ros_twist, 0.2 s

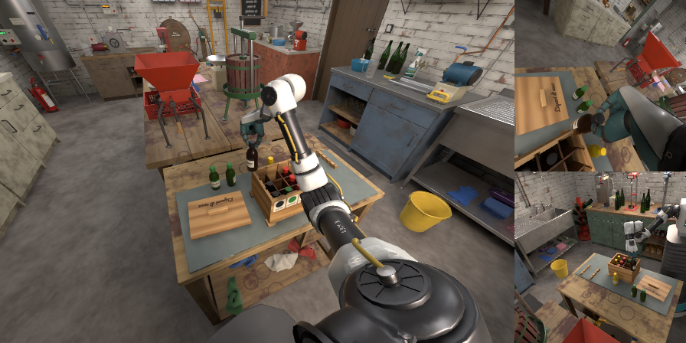R 543 -358 294, 1 0 -100, 89 46 1, 9, tips 15 30 124, 15 63 126, 7 45 63, -10 42 57, -22 41 51. Base. Head -35 40. Camera 78 -53 663, 60 -43 -67, -57 -82 2

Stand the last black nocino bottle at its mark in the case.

twist: {linear: {x: -0.086, y: -0.109, z: -0.005}, angular: {x: 0.00, y: 0.01, z: 0.08}}
gripper: {position: 0.000}
thumb: {thumb_x: 0.000, thumb_y: 0.000, thumb_z: 0.000}
index: {index_x: 0.000, index_y: 0.000, index_z: 0.000}
middle: {middle_x: 0.000, middle_y: 0.000, middle_z: 0.000}
ring: {ring_x: 0.000, ring_y: 0.000, ring_z: 0.000}
little: {little_x: 0.000, little_y: 0.000, little_z: 0.000}
cmd_vel: {linear: {x: 0.000, y: 0.000}, angular: {z: 0.00}}
head: {pan: 0.00, tilt: 0.00}
